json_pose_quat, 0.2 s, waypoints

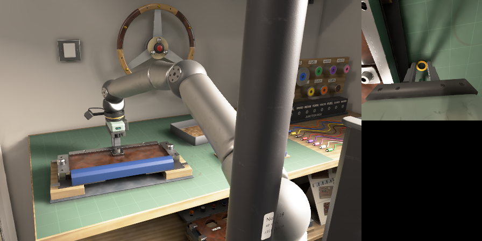R 717 107 866, 0 0 -100, 100 -5 0, 29. Base. Camera -287 352 1333, 84 -43 -32, -44 -90 2
{"arm": {"position": [0.717, 0.107, 0.866], "rotation": [0.000, 0.725, 0.688, 0.001], "gripper": 0.029}, "base": [0.000, 0.000, 0.000]}

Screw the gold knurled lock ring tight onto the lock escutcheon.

{"arm": {"position": [0.716, 0.107, 0.882], "rotation": [0.000, 0.643, 0.766, 0.001], "gripper": 0.000}}
